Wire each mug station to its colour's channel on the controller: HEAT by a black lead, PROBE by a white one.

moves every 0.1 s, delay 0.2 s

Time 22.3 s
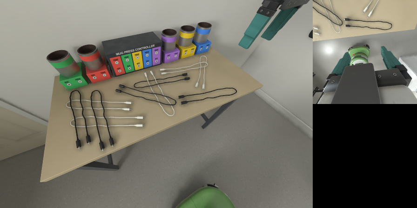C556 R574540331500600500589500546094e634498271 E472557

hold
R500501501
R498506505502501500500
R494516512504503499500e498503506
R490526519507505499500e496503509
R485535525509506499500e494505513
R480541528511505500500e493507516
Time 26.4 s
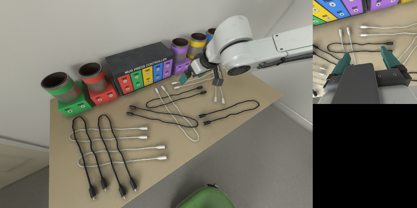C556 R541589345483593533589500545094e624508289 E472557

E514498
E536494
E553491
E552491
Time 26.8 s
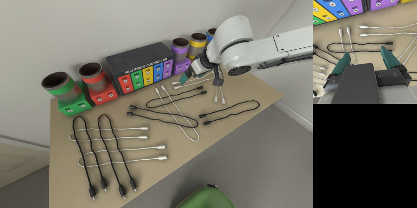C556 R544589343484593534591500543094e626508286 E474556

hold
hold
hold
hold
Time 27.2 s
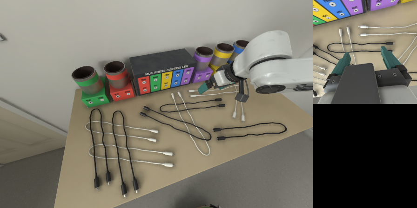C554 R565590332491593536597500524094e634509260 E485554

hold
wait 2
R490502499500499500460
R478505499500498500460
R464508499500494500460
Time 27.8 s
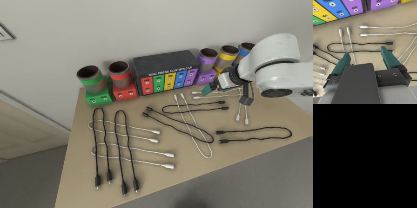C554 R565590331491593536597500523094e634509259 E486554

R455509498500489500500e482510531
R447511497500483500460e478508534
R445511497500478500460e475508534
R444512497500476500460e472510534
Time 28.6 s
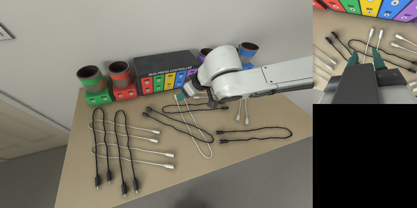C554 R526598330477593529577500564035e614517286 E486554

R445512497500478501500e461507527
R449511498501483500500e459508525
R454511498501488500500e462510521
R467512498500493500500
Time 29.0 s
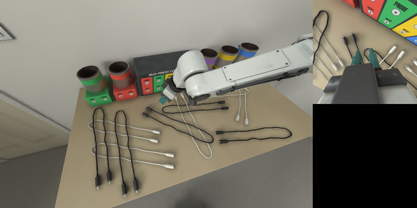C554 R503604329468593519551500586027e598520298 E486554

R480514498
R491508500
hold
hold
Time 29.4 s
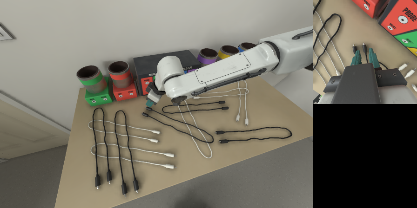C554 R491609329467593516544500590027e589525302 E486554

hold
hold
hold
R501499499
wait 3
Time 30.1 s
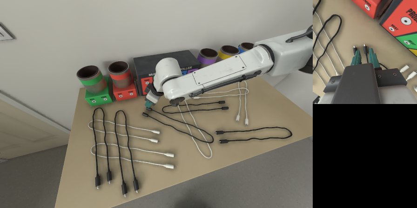C554 R491609329467593517544500590027e589525302 E486554

R500509500
R499520501500499500500
R499527500
R500527500
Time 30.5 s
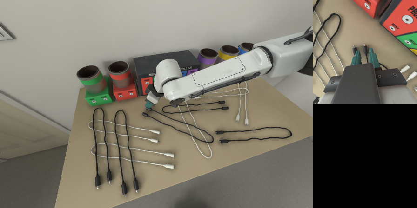C554 R491615329467593516543500590027e589528302 E486554

R500521500
R500515500e498511500
R500507499e499505500
Re500500500
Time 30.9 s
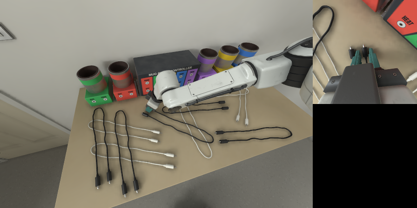C554 R491622329466593516543500590027e588535302 E486554

R501500500
R500500500500500500474
hold
R500499500
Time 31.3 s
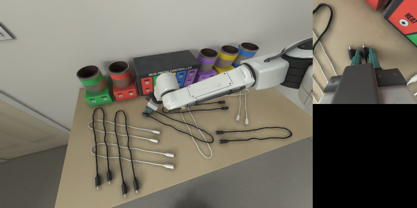C554 R491623329466593516543500590027e588536302 E486554

hold
hold
hold
hold
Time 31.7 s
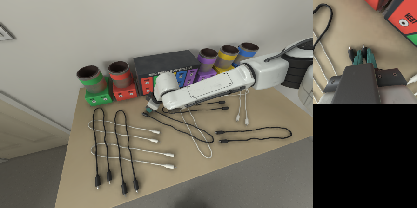C554 R491623329466593516543500590016e588536302 E486554

hold
R502489501
R506477502
R519469506500502500500
R532468510500505500500e527470488
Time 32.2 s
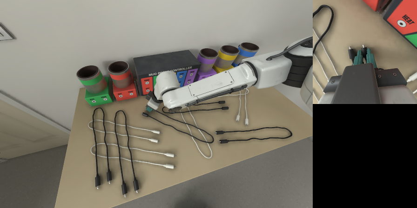C554 R492619329466593516543500590015e589532302 E486554

R546475515500510500500e535475482
R555484518500514500500e540483477
R560493519500517500500e539490475
R560495519500519500500e537494474
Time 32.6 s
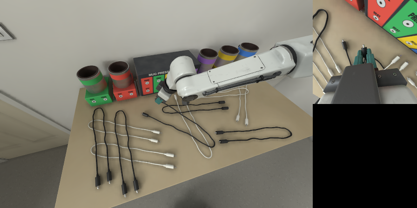C554 R509608335469593521555500584015e603523295 E486554

R559497520500520500500e532497475
R560499520500521500500e529498475
R560500520500521500500e526499476
R560500519500520500500e524500476
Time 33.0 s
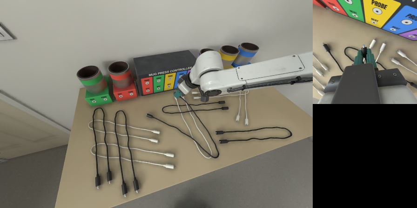C554 R534607343475593529576500565015e617521284 E486554

R560501520500520499500e520500479
R560502520500520499500e518501480
R559504521500518500500e513501484
R556507523500515500500e509504489
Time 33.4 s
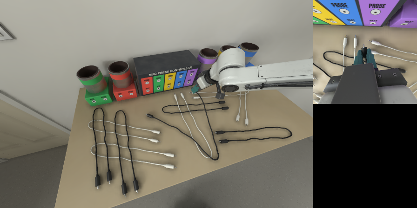C554 R560608351485593534592500540015e625521275 E486554

R543511531500509500500e500507501
R526514537500505500500
R509514534
R500510525
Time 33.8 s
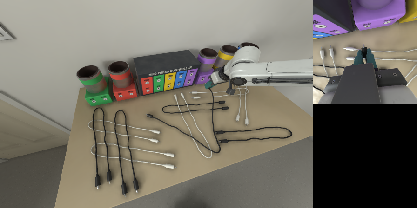C554 R578612363490593536597501526015e626524275 E486554

R498505513501500499500
hold
hold
hold
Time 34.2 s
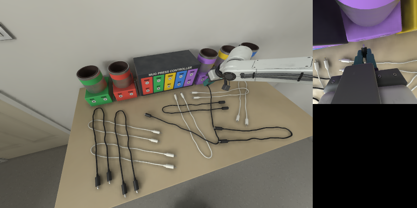C554 R578615370491593536597500525015e622527279 E486554

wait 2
R498499503
R497499506
R498500507
R499500505
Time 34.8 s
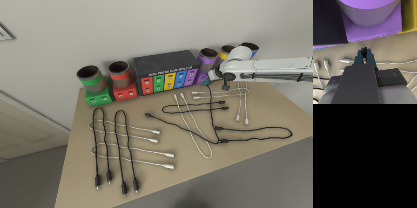C554 R578615371491593536597500525015e621527280 E486554

R499499505
R498499506
R498499506
R498499507e495498505
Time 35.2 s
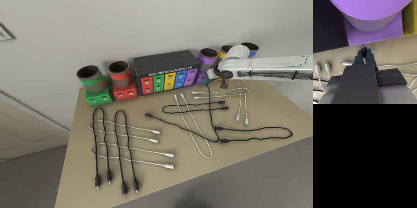C554 R577615373491593536597500525015e620528281 E486554

R498499509
R497499510
R497499511
R497499511
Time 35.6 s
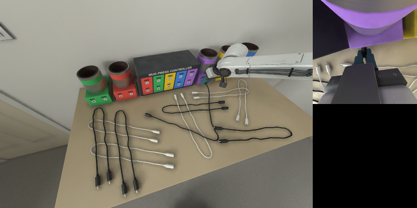C554 R577615375491593535597500525015e618528283 E486554

hold
R497499511
R497499511504500501500
R497499510
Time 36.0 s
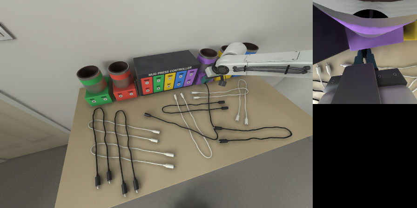C554 R576615375491594533597500526015e617528284 E486554

R498499507
R499499505
R499499504
hold
hold
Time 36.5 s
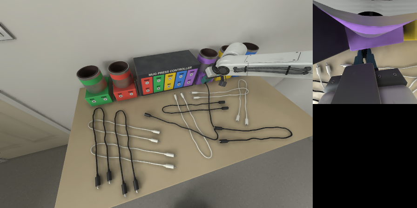C554 R577615375491593535597500525015e618528283 E486554

R499499502
R500499500502500501512
hold
R500499500501500500500
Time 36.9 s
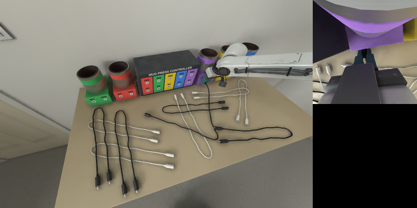C554 R577615375490593536597500525015e618528283 E486554

hold
hold
hold
R500498498
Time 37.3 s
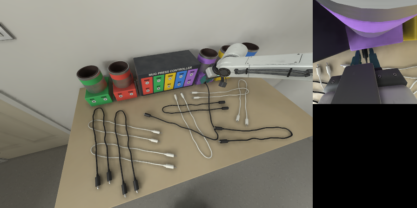C554 R577615375491593536597500525027e619528283 E486554

R501490494
R501480488500499500500e509482490
R497476483500491500500e510476488
R491478480500481500496
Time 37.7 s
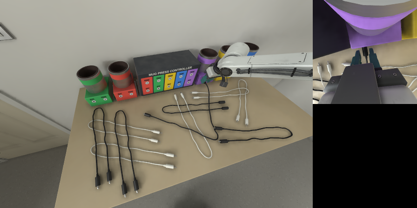C554 R577609372490593537596500527027e621525281 E486554

R488486484500473500500
R486495488499468500500
R486501491499465500500
R486501492500464501500
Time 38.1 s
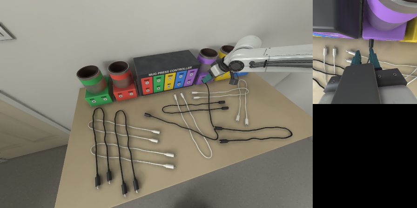C554 R572605366479593531582500558023e623520277 E486554

R487501492500465500500e497512504
R487501492500465500500e493512509
R486502491500464500500e491514511
R486503491500465500500e489513512
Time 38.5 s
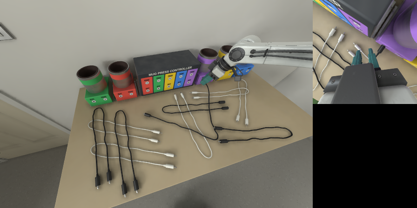C554 R567606363466593516544500590023e622525279 E486554

R487507492500472500500
R489510493500480500500
R494508496500489500500
hold
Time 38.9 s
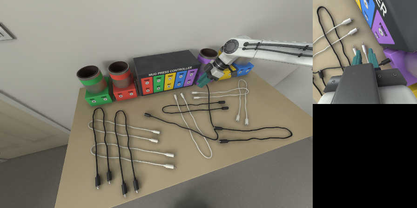C554 R561608360462592502504500600023e618530283 E486554

hold
hold
R500510499
R500520499
R500526499e496512503
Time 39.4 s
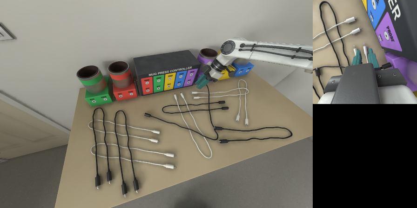C554 R561609359462592500501500600023e617532284 E486554

R500526500e496512502
R500522500500501499500
R500515500
R500507500
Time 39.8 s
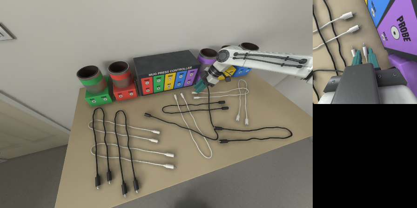C554 R561620359462592500501500600023e616538285 E486554

hold
hold
R500499500500500500477
hold
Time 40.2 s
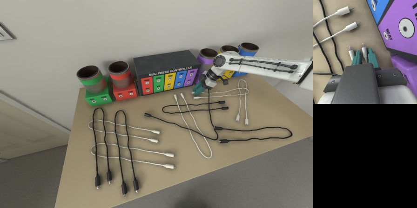C554 R561623359463593500501500600023e615539285 E486554

hold
hold
hold
hold
hold
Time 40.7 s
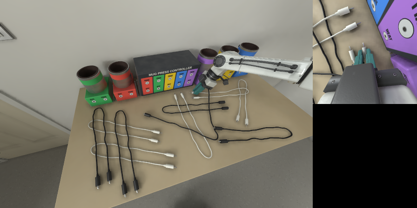C554 R561623359463593500501500600012e615539285 E486554

hold
R502490496
R506479492500502500500
R514470491501511500500
R520470492500520500500
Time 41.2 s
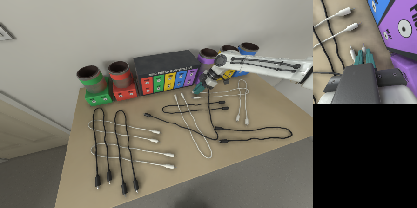C554 R562619358463593501503500600012e618536283 E486554

R525476497500528499500e520473480
R527485502499532499500e515474482
R528492504499533499500e511480486
R529494505500533499500e509484488
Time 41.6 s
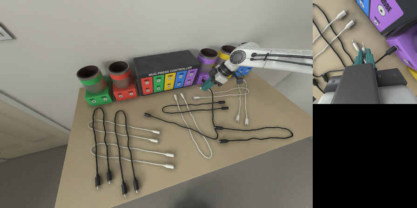C554 R571609356467593514538500592012e626526275 E486554

R529496506500534499500e507484489
R529499506499534499500
R529501507499534499500
R528503510499533499500
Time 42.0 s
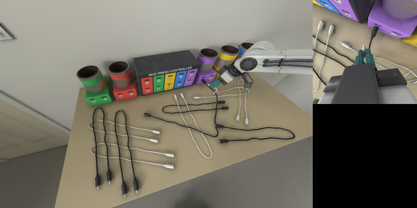C554 R583608358478594527577500564012e629519270 E486554

R522509520500528500500
R514514530500521500500e486512520
R506514530500512499500
R500510524500504499500
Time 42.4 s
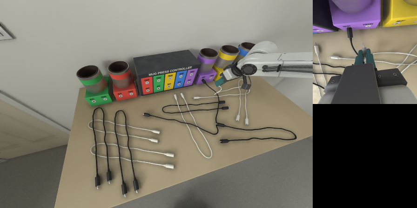C554 R593611366490594532596500529012e627522273 E486554

R498505513
hold
R500499500
hold
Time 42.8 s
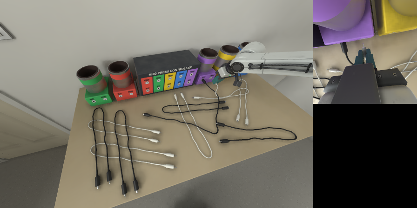C554 R593614373492594532597500525012e623525278 E486554

hold
R499500503
R499500506
R498500507
R499499505
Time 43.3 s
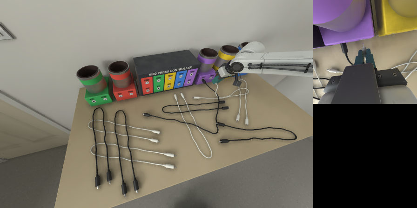C554 R592614374492594532597500526012e622526279 E486554

R499500505
R499500505
R498500507
R497499508
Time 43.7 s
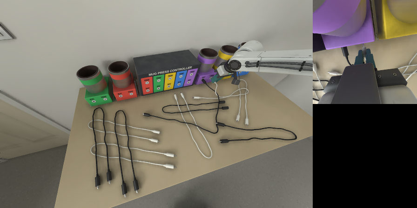C554 R592614376492594532597500526012e621527281 E486554

R497499510
R497499510
R496499512
R496499513
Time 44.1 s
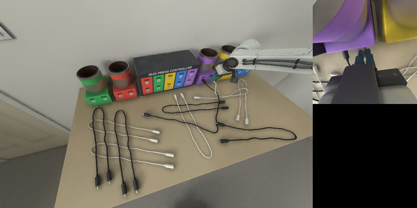C554 R591614378492595531597500526012e618528283 E486554

R497499511
hold
R498498509504500501500
hold
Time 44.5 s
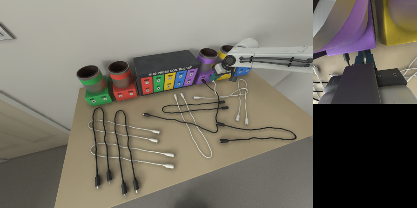C554 R591615380492595529597500526012e617528285 E486554

R498498506e501497499
R499498503
hold
R499498503
hold
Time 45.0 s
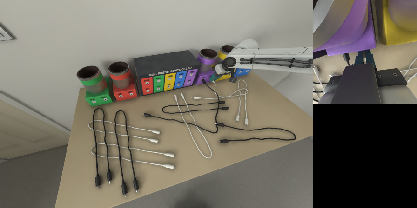C554 R591615379492595531597500525012e617528284 E486554

hold
R499498501
R500498500502500500511
hold
R500498499
hold
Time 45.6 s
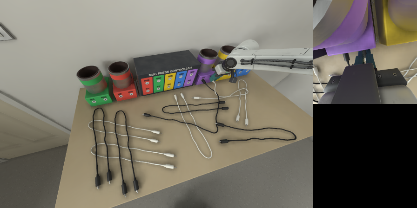C554 R591615379492594532597499525012e618528283 E486554

hold
hold
R500498499
R499490494
R497481487
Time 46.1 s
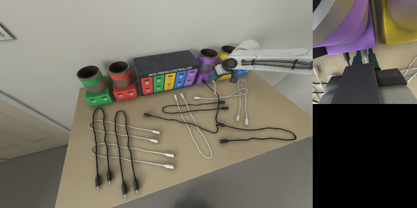C554 R591615379492594533597500525023e619527283 E486554

R486476478500499500500
R472477471499498500504e508476489
R457486468499494500500e502479495
R448495468499490500500e498487500
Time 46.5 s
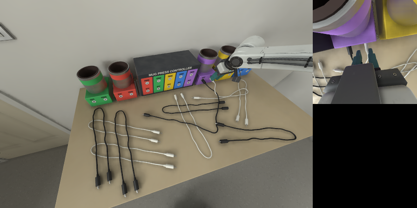C554 R587607373492594533596499526023e622520278 E486554

R444500469499485500500e495493504
R443501469499482500500e493497507
R444501470498480500500e490498510
R444501470498479500500e488499512
